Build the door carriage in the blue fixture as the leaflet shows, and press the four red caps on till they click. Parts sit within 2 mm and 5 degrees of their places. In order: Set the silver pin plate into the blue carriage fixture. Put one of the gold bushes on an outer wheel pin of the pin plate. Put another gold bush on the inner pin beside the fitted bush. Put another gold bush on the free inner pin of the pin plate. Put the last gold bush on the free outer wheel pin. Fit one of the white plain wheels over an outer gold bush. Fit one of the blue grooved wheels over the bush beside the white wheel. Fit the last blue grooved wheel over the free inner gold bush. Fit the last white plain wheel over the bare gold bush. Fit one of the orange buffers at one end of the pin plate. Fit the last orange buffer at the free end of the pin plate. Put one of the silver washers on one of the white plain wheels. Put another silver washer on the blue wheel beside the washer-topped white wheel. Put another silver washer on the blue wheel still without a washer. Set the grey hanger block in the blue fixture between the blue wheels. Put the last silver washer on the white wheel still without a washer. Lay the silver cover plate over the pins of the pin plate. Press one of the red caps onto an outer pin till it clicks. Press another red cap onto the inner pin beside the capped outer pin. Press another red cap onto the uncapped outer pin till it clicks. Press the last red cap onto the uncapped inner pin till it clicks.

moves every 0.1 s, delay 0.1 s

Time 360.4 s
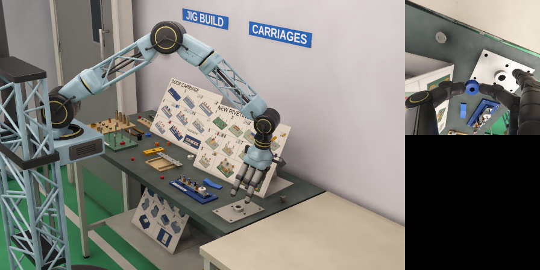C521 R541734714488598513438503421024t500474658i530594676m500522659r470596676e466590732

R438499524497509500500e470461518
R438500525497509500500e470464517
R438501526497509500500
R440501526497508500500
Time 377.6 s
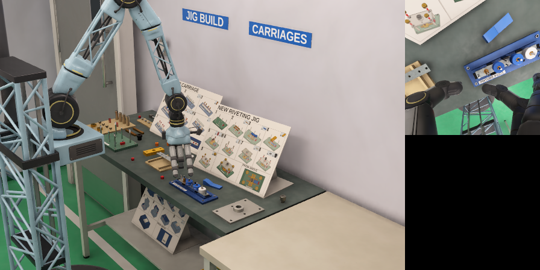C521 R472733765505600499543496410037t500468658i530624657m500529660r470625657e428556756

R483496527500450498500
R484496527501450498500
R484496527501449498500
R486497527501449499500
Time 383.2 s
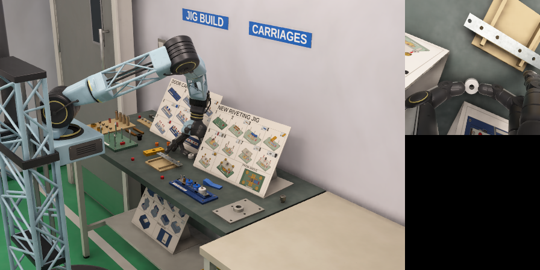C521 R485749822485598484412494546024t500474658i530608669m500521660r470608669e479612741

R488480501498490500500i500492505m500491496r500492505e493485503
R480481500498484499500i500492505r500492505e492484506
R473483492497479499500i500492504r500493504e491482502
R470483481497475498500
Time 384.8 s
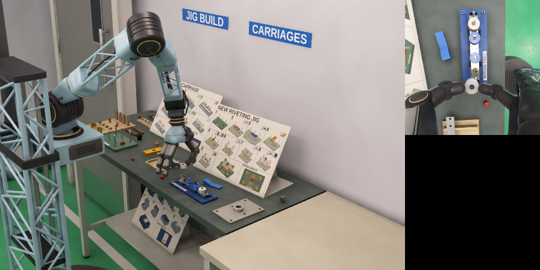C521 R478736753510598482419497441024t500474658i530596676m500521660r470597676e450585688

R502511493499498500500e505508497
R500507500
hold
hold
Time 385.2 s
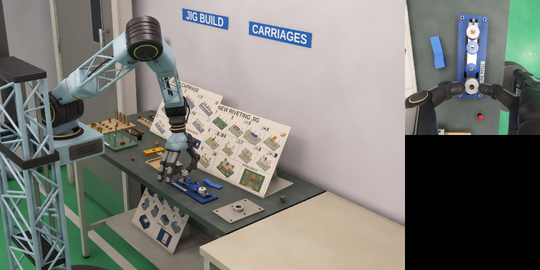C521 R479739751510598482421497439024t500474658i530596676m500521660r470597676e452587687

hold
hold
R500502501
R500504502
R500505502500500499500
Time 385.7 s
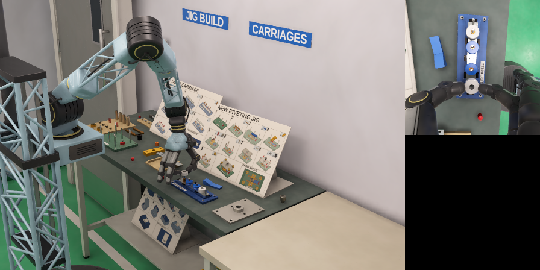C521 R479740751510598481421497439024t500474658i530596676m500521660r470597676e453588687

R500505501
R499505500
R500505500
R500506500
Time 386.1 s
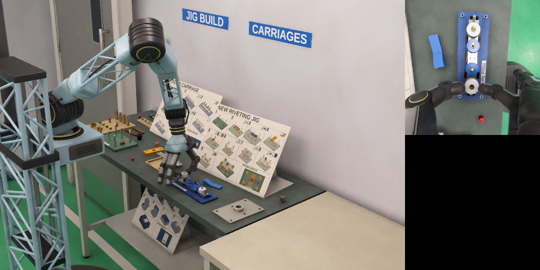C521 R479742752511598481420497439024t500474658i530596676m500521660r470597676e454589688

R500506500
R500505500
R500505500
R500506500
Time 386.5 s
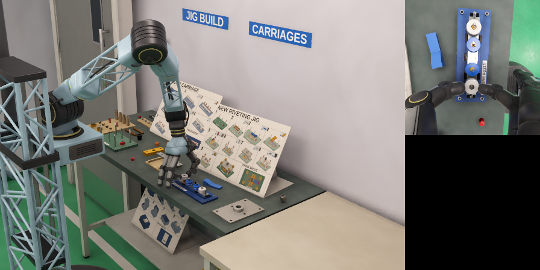C521 R479745752511598481421497439024t500474658i530596676m500521660r470597676e456591688

R500506500
R500505500
R499504500
hold
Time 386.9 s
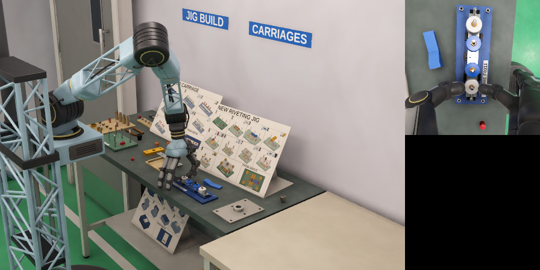C521 R478747752511598481421497439024t500474658i530596676m500521660r470597676e457593689

R500500500
hold
hold
Rt500504498i500499500m500494498
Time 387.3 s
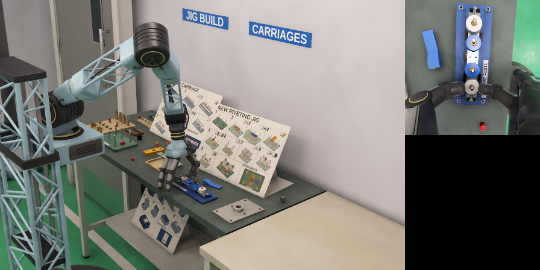C521 R479747752511598481421497439024t500474658i530596676m500521659r470597676e457593689

Rt500501500i500499500m500498500
Rt500499500i500501500m500501500
Ri500501500
Rt500499500
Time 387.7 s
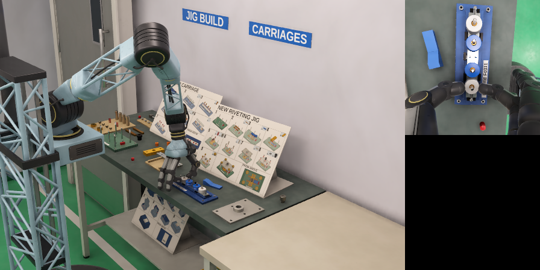C521 R479747752511598481421497439027t500472658i530596676m500522660r470597676e457593689

Rt500499500m500501500
Rt500496500m500504500e500503497
R500497500t500493501i500512494m500508500r500511494
R500489500t500495500i500517490r500516490
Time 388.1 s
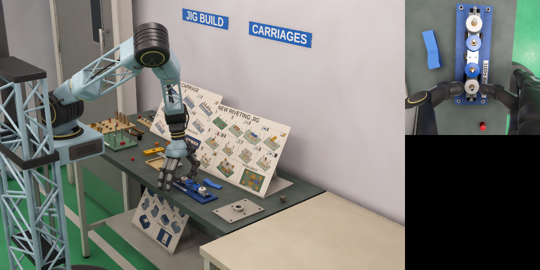C521 R478747752511598481421497439031t500470658i530597676m500525660r470598676e457593688

R499481502500501500500t500498500i500516490m500504500r500520487
R497479511501503501500t500501500i500514490m500501500r500515489
R495481522501507501500i500513490r500511491e499492510
R492487541502514501500r500507494e511501522
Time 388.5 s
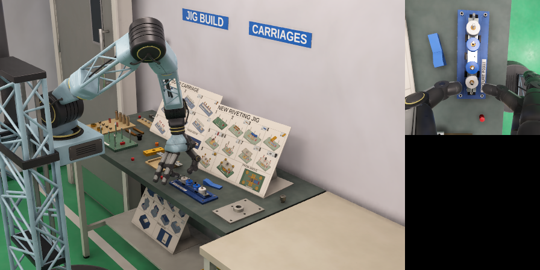C521 R477739756509598482418497443039t500468658i530619662m500530660r470620661e454587690

R489493557503520502500e521507535
R486498568503522502500i500503498e526512543
R486499570504523502500r500501499e525514545
R485500570504524502500e522513546
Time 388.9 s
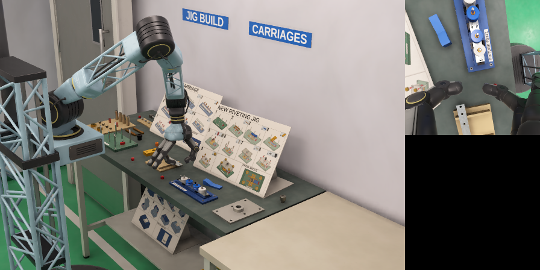C521 R473737779503599483406497467039t500468658i530625657m500530660r470624657e463591707

R485501570505524501500e519513547
R486502570505523500500i500502498e516513547
R486502569505523500500e513512547
R487502570505524500500e509511549
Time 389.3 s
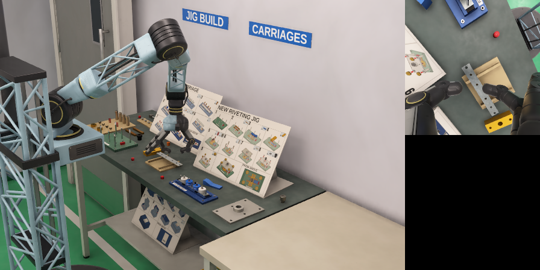C521 R466737812496599490400497506039t500468658i530623659m500530660r470624657e470597728

R487503570505524500500e506511550
R487504570505523499500e504510550
R487504568505523499500e501509551
R488505564505521498500e498508549
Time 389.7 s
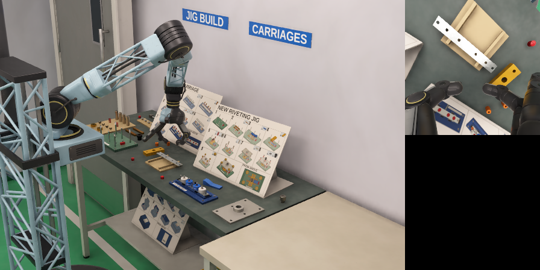C521 R460739841494600497409496540039t500468658i530623659m500530660r470624657e472601751

R489507556505519498500
R492510543504514498500
R496513529503510499500
R499514515502505499500
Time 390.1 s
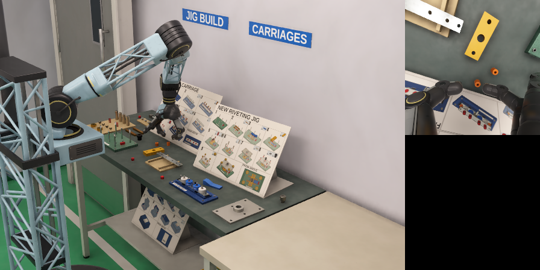C521 R457742859496600501419496558039t500468658i530623659m500530660r470624657e471605767

R501513505
R500508500
hold
hold
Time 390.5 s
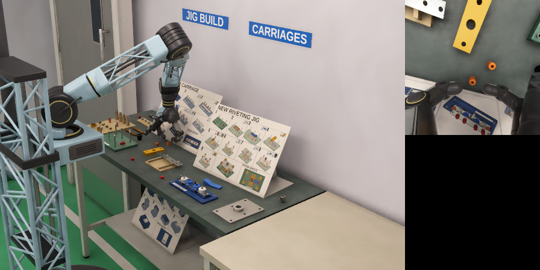C521 R456747862497600503421496561039t500468658i530623659m500530660r470624657e471606769

hold
R500506500t500502500i500502498m500498500
R500511501t500505500m500495500
R500514501e505513503
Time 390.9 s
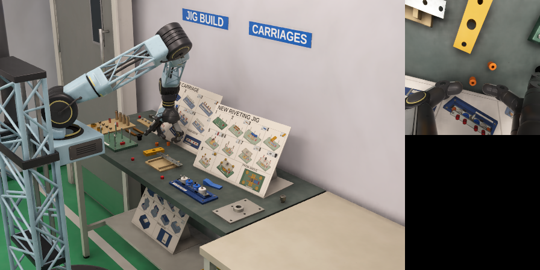C521 R456748862497600503420496560037t500469658i530623659m500529660r470624657e471608770

R500513500t500504500i500502498m500495500e504511502
R500510499t500503500m500496500
R500506500t500503500
R499503501t500500499i500502498m500497499r500499501
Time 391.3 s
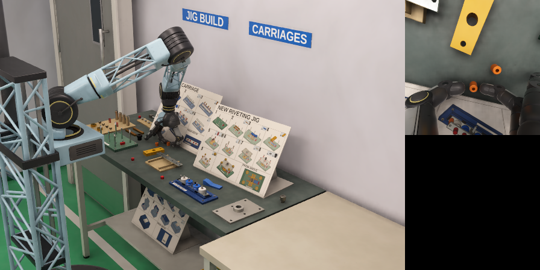C521 R457753862497600503420496560026t500474658i530622660m500523660r470624657e472611771

Rt500502499i500499500m500494498r500494505
Rt500504498i500495504m500491496r500493506
Rt500505499i500493505m500492497r500492506
Rt500500501i500511490m500505502r500505496
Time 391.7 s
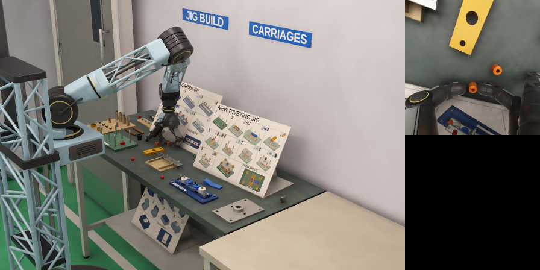C521 R456754862497600503420496560015t500477656i530615665m500515657r470618662e472611771

Rt500498502i500510491
Rt500497502i500511491m500508503
Ri500504496m500503501
R500500499t500496503i500504497
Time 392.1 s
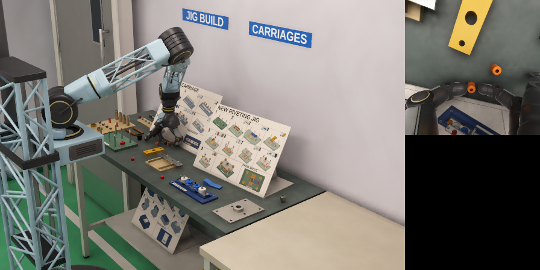C521 R456754862497600503420496560022t500477657i530623658m500522660r470625657e472611771

R499499498i500501499
R499499498
Rt500497502
Ri500502498
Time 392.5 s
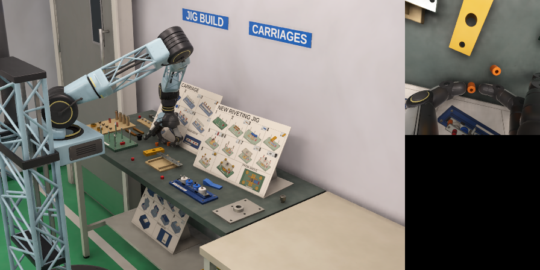C521 R456753862497600503420496560024t500475658i530623658m500523660r470625657e472610771

hold
Rt500502500i500502498m500498500
Rt500505499m500495500
hold
Rt500505499m500495500
Rm500495500
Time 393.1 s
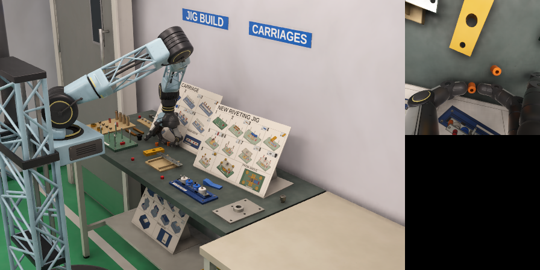C521 R456753862497600503420496560017t500479658i530622660m500518660r470625657e472610771

Rt500503500m500495500
Rt500499500m500499500
Rt500500499i500502498m500497498r500499501
Rt500503498i500498502m500494496r500495505
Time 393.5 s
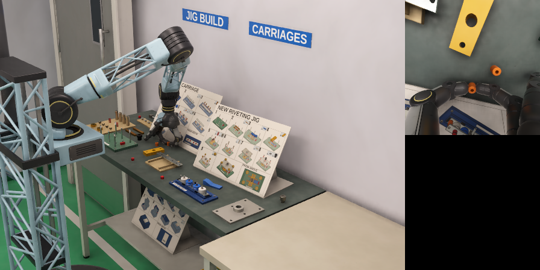C521 R456753862497600503420496560013t500480658i530622660m500516660r470625657e472610771

Rt500504497i500494505m500493495r500492507
Ri500492507m500494497r500492507
Rt500505498i500491507m500493497r500492506
Ri500493505r500491506
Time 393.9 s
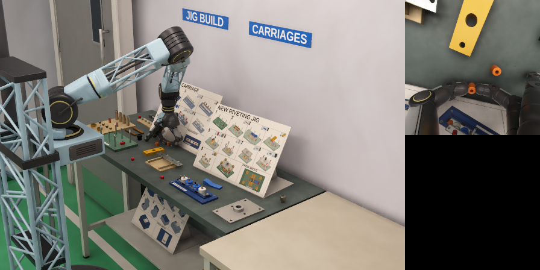C521 R456753862497600503420496560010t500481657i530614666m500514659r470616665e472610771

Ri500495504r500493505
Ri500495503r500492505
Rm500492497r500492505
hold
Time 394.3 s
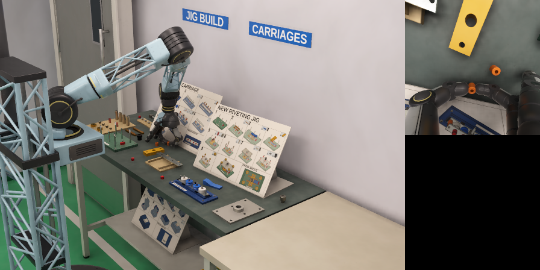C521 R456753862496600503420495560010t500481657i530610669m500514659r470610669e473611770

Ri500499501r500493504
hold
R501500499r500493504
R501494499
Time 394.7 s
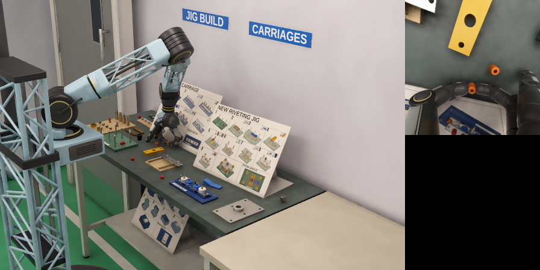C521 R456753862495600504421494560010t500481657i530609670m500514660r470606671e473611770

R502487498
R502481492499499499500r500495503
R504480482500496500500
R510481464500492500500e502483462
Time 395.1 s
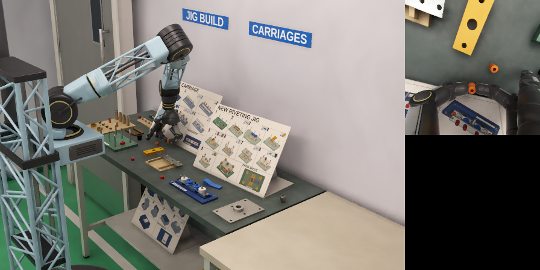C521 R457746858496600503419495559010t500481657i530608670m500514660r470600675e471605766

R515483447500488500500e503483447
R518485436500486500500e501483439
R518488432499486500500e498485436
R519491432499485500500e495488437
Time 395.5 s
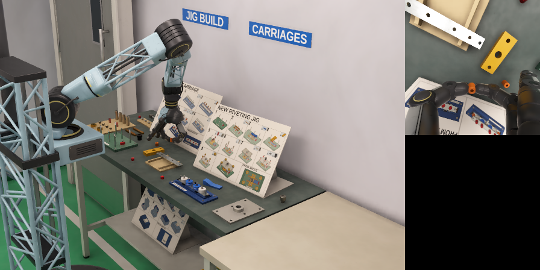C521 R463740837496600503410495544010t500481657i530608670m500514660r470599675e471597741

R520494434499485500500e493491438
R520495434499485500500e491493440
R520496434499485500500e488494440
R521496434499485500500e486496440
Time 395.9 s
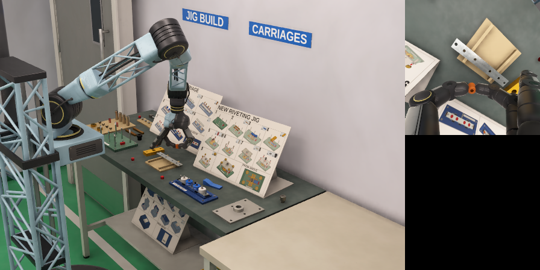C521 R472737806496600502402496521010t500481657i530608670m500514660r470599675e467594715

R523497433499484500500e483499440
R524498432499484500500e480500442
R523498432499484500500e478502444
R523498432499484500500e476503446
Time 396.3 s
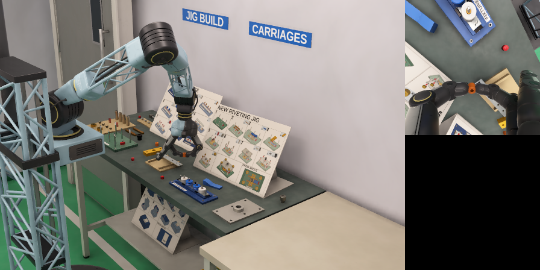C521 R480736781496600501400496500010t500481657i530608670m500514660r470599675e458594689

R524499432499484500500e475505449
R524500432499484500500e474506453
R524500433499484500500e473508456
R524502434499484499500e475510461
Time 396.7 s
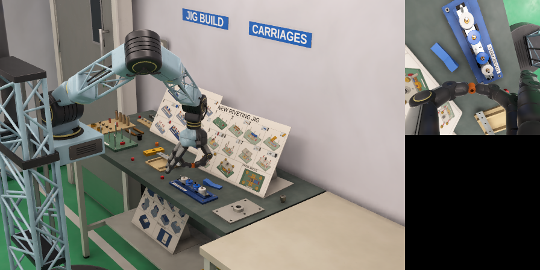C521 R490735752496600500403496476010t500481657i530608670m500514660r470599675e447597668

R522505437499485499500e477512464
R519507447499487500500e483512472
R515510459499490500500e489512480
R509512476499494499500e497510490
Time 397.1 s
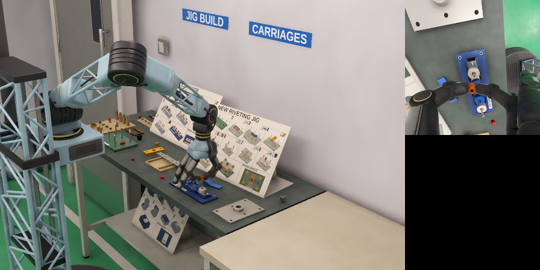C521 R499738728496600500410496457010t500481657i530608670m500514660r470599675e439603655

R504513490e502508496
R500509499
hold
hold
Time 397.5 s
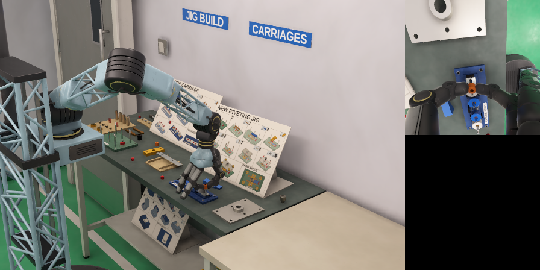C521 R501742723497600499411497454010t500481657i530608670m500514660r470599675e440605654

hold
hold
R501500500
R502501500499500501500
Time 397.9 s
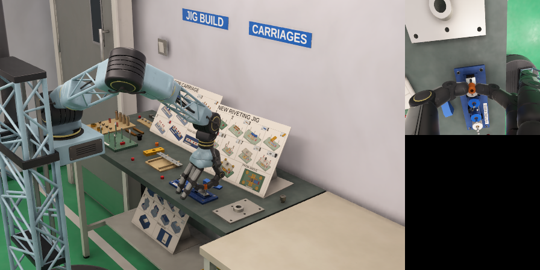C521 R501742723497600499411497454010t500481657i530608670m500514660r470599675e440605654

R502503500
R501504500
R500505500
R500505500
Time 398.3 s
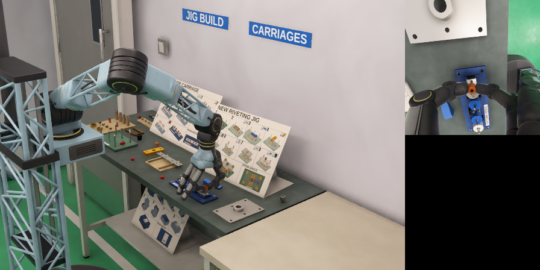C521 R501744723496600498411496454010t500481657i530608670m500514660r470599675e441606655

R500505500
R500505500
R500505500
R500505500
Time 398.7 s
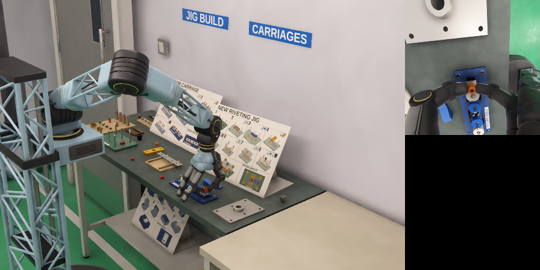C521 R501746723496600498411496454010t500481657i530608670m500514660r470599675e442607655

R500505500
R500504500
R500503500
hold
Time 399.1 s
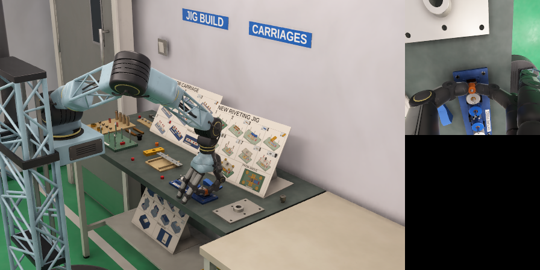C521 R501748723496600498411496454010t500481657i530608670m500514660r470599675e443608655

R500501500
hold
hold
Rt500502500m500495498
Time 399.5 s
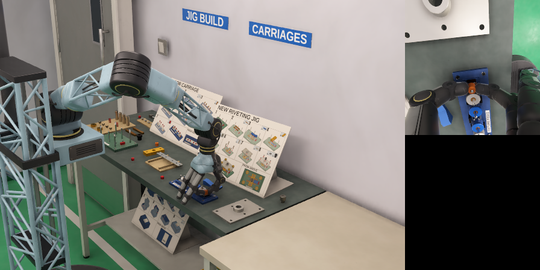C521 R501748723496600498411496454010t500481657i530608670m500514660r470599675e443608655

R500500500500499501500t500501500m500499500
Rt500499500m500501500
R500500500500500500500
Rt500499499m500501499
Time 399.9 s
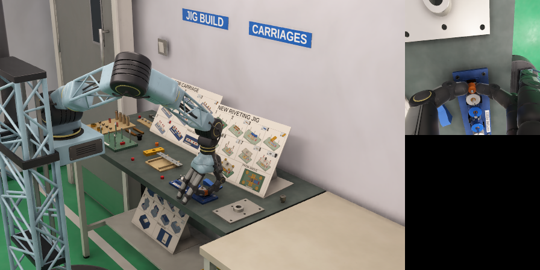C521 R501748723496600498412495453013t500480657i530608670m500516660r470599675e443609655

Rt500498499
R500499500t500495500m500504500
R500497500t500494500i500508494m500507500r500512492
R500490500t500496501i500511492m500506500r500519488
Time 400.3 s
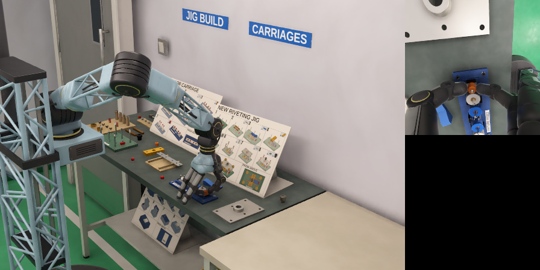C521 R501747723496600498412495453020t500476657i530609669m500519660r470601674e443608655

R499482501t500499501i500509493m500503500r500519487e493491499
R496478507r500514490e493488501
R493478517i500505496e496486506
R487483534500499500500r500505496e505486516
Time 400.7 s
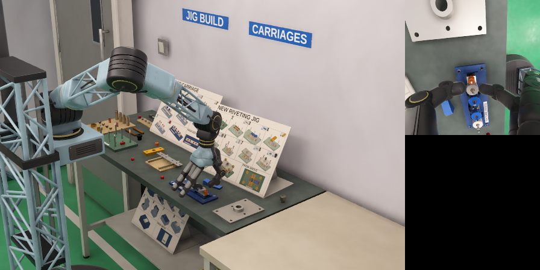C521 R500739726496600498412496454024t500475658i530616665m500522660r470621660e441603656

R480489549500498500500i500505496r500504497e514488524
R476494558500498500500i500505495e521491530
R474497562500498501500i500505495e525494534
R473499564500498501500e527497538
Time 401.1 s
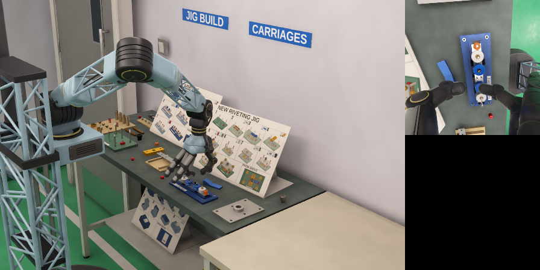C521 R489736752496600497413495451024t500475658i530619662m500522660r470624657e448599668

R473500564500498500500i500503497e527499540
R473500563501498500500e526500542
R473501563501498501500i500503497e527503545
R474502563501498501500i500503497e526504548
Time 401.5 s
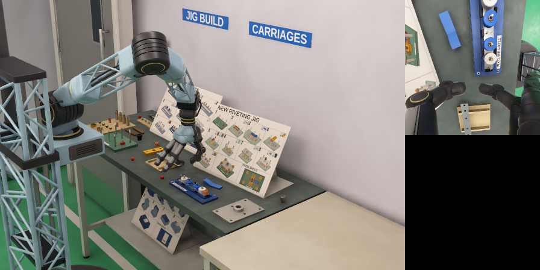C521 R478736779496600497414495449024t500475658i530617663m500522660r470624657e460598687

R473502563501497500500i500503497e525506550
R473502563e523507552
R473502563501498500500i500505496e521508555
R473502563501498500500i500506495e518509557
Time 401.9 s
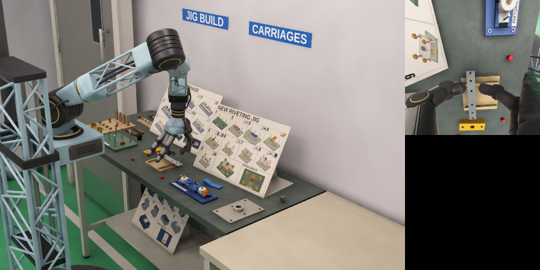C521 R466737805496600497416495446024t500475658i530617664m500522660r470624657e470601709

R472502562501498500500e515510558
R472503562500498500500i500505496e513512559
R473503563500497500500i500505496e510513560
R472504563501497500500i500505496e506514560
